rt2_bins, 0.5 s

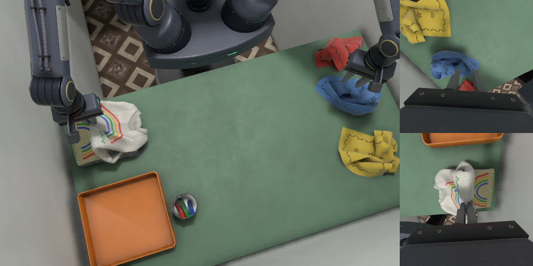R 329 -426 187, -1 -1 -100, 1 -100 1, 4. L 424 350 162, 0 0 -100, -63 -77 0, 30. Base. Camera 653 -196 984, -24 7 -97, 29 96 0

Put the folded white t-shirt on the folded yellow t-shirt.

0 128 120 120 128 128 128 255 128 128 128 128 128 128 185 128 128 128
